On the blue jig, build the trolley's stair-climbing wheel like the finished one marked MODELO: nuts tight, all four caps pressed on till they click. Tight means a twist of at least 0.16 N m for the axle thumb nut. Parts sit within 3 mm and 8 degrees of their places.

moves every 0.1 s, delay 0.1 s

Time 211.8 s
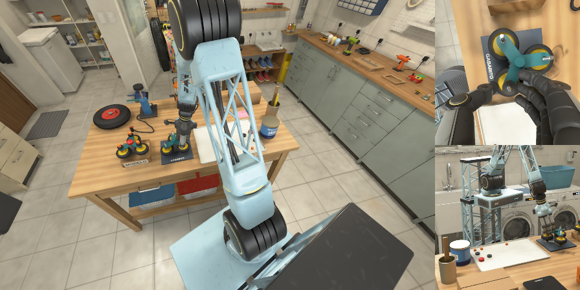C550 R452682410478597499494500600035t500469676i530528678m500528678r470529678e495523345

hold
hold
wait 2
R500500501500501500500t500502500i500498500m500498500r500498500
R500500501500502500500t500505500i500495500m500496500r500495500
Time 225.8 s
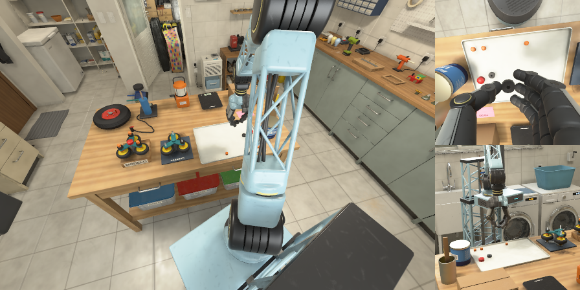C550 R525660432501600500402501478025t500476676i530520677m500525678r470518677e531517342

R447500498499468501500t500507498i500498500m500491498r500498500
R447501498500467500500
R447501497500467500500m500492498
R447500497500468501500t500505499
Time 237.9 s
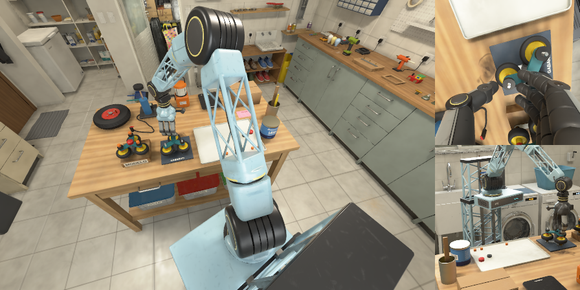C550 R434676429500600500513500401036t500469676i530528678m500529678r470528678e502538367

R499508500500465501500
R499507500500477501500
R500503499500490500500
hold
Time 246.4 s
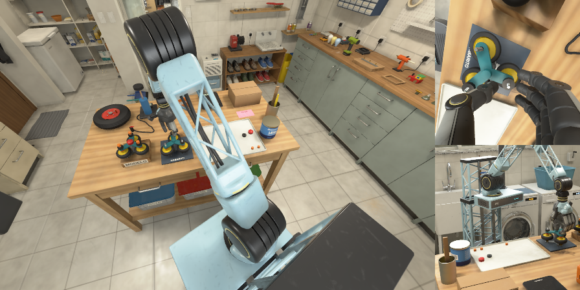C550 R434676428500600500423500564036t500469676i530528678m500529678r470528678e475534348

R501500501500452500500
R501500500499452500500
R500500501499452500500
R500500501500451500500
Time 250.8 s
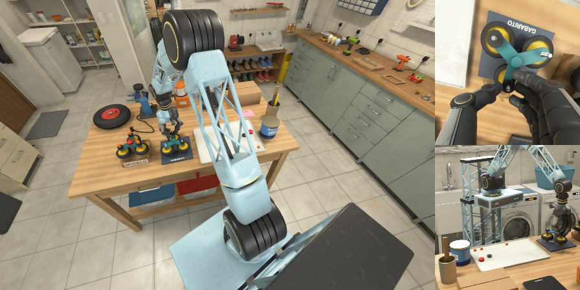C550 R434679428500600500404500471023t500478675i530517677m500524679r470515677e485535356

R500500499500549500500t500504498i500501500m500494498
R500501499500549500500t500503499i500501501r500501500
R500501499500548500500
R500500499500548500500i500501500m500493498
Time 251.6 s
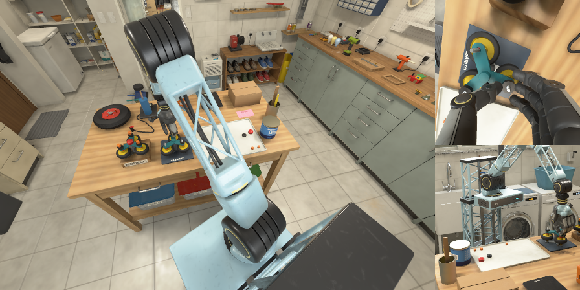C550 R434679428500600500462500593023t500478675i530518677m500525678r470516677e469536346

R500501499500549500500m500492498e478505486
R500501499500549500500
R499500500500548499500t500503499m500493498
R499501500500548499500t500502499i500501500r500501500
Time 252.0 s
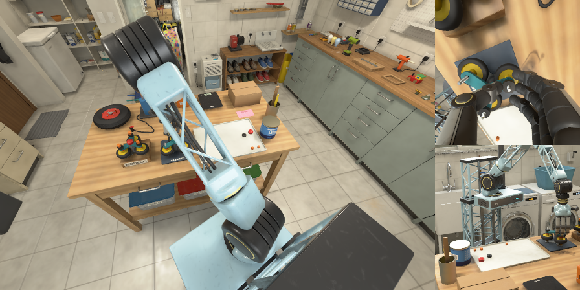C550 R433679428500600500534500594023t500479676i530517677m500525679r470516677e460539341

R500501500500549500500
R500501500500549500500t500501499m500494498
R500501500500548500500t500502499m500493498
R500501500500547500500t500504499m500492498
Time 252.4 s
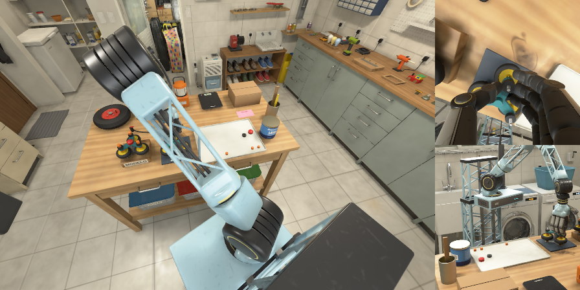C550 R433680428500600500588500547023t500478675i530518677m500524678r470516677e452542336

R500501499500546500500t500506498i500499500r500499500
R500501500500546499500i500498500m500492498e478514488
R500501500500547499500
R500501500500547500500i500499500
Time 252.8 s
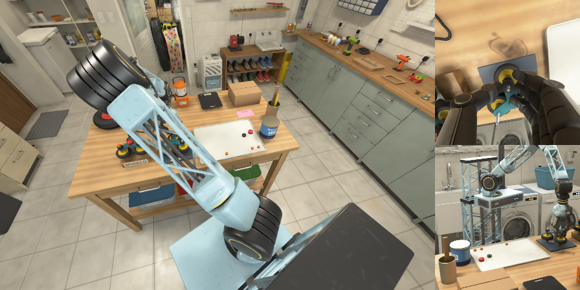C550 R433679429500600500598500478023t500478675i530517677m500524678r470516677e443547331

R501501500500546500500t500505499
R501501500499546500500
R501501500499545500500t500505499i500501500m500493498e481517491
R501501500500534500500
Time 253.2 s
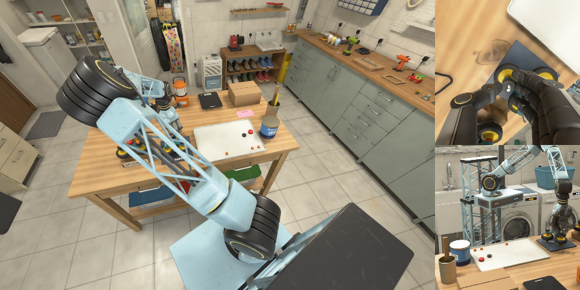C550 R433679429500600500561500421023t500478676i530517677m500524678r470516677e436554328

R500501499500516499500t500504499
Rm500494499r500501500
R500501499500500500500i500501500
R500501499
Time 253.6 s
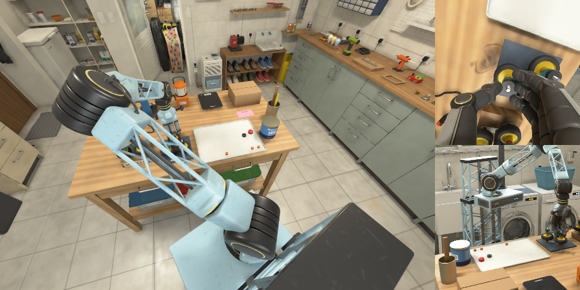C550 R433679429500600500548500412023t500477676i530518677m500524679r470516677e434555326

Rt500503499m500494498
R500501500499500500500t500502499m500497499
R500501499499501500500t500501500i500499500m500501500
R500500499500501500500t500499500i500501500
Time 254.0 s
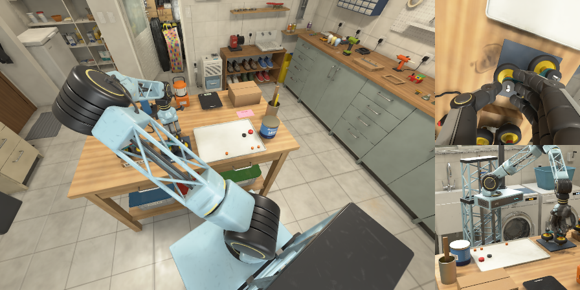C550 R433679429500600500547500412024t500477676i530518677m500524679r470516677e434556327

R500500499500499500500m500501500r500501500
R500498500500491500500t500499500i500502500m500501500r500502500
R500495500500481500500t500499500i500502500m500502500r500502500
R500493500500470500500t500495500i500505500m500505500r500506500
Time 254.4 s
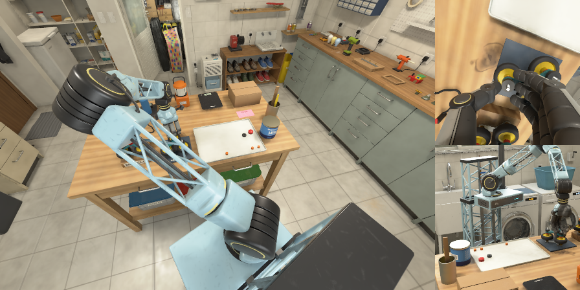C550 R433678429500600500559500419027t500475676i530520677m500526679r470518677e435553327

R501494500500461500500t500494500i500508501r500510501
R500496500500455500500
R500498499500453500500m500500499
R500499499500453500500i500502500
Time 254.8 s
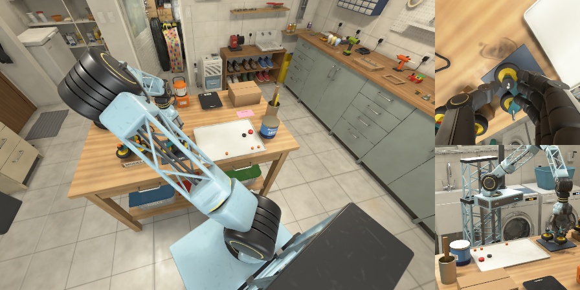C550 R433677428500600500596500471036t500470676i530527678m500530679r470527678e443547330

R500500499500454500500e517488509
R500500499500454500500i500501500r500501500
R500499499500453501500
R501499499500453501500
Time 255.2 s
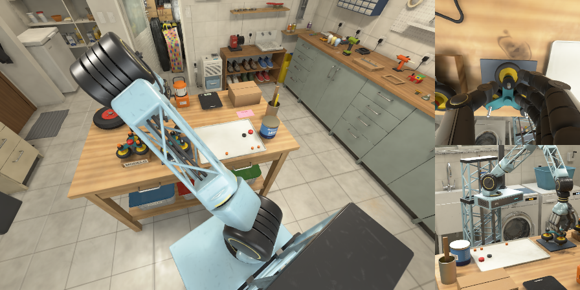C550 R433677428500600500592500540036t500470676i530528678m500529678r470528678e451542335

R501499500500454500500
R501500499500453500500e516493509
R500500500500452500500
R501500500500452500500
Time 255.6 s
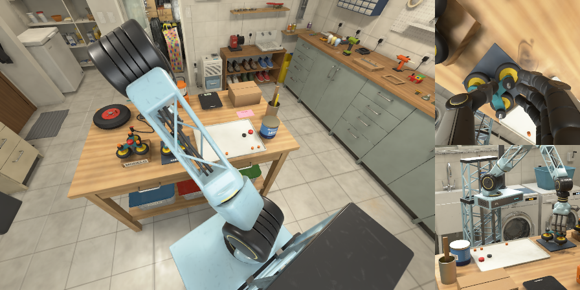C550 R433677428500600500542500591036t500470676i530528678m500529678r470528678e459538339

R501499500500451500500
R501499500500451500500
R501499500499452500500
R501500500499452500500
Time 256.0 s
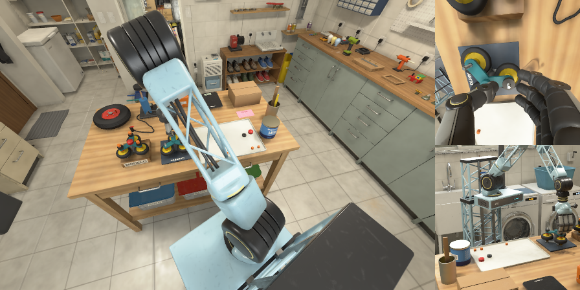C550 R434677428501600500470500596036t500470676i530528678m500529678r470528678e468535344

R501500501500451501500
R501500501500451501500
R501500501500452500500
R501500501500452500500
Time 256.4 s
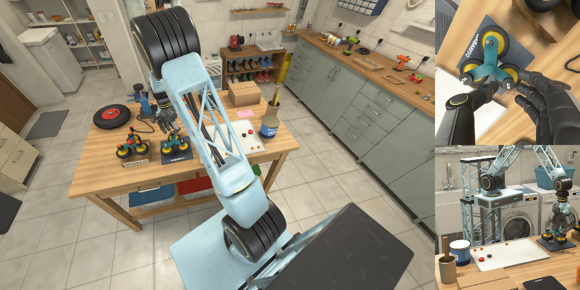C550 R434677428500600500414500551036t500470676i530528678m500529678r470528678e476534349

R501500500500452500500e515499510
R501499501500451500500
R499500501500451500500
R500500501500452500500
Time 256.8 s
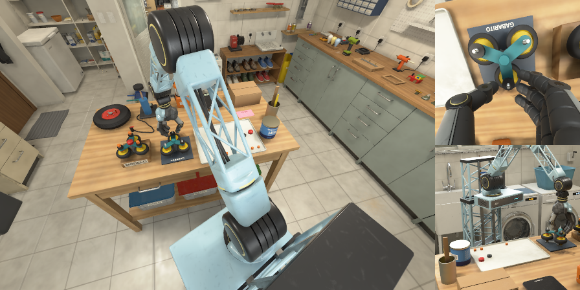C550 R434677429500600500402500479036t500470676i530528678m500529678r470528678e484534354

R500500500500452500500
R500500500500451500500
R500500501500451500500
R500500501499452500500
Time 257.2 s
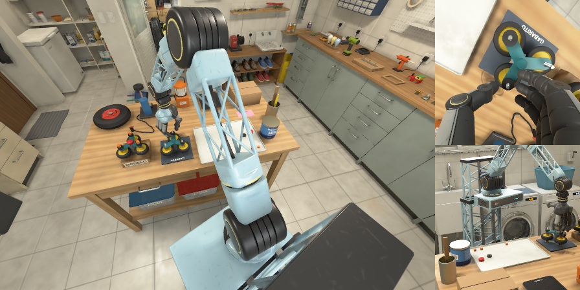C550 R434677429500600500442500419036t500470676i530528678m500529678r470528678e491535359

R499500501500452500500
R499500500500452500500
R499502499500451500500e515506511
R499504500500452500500
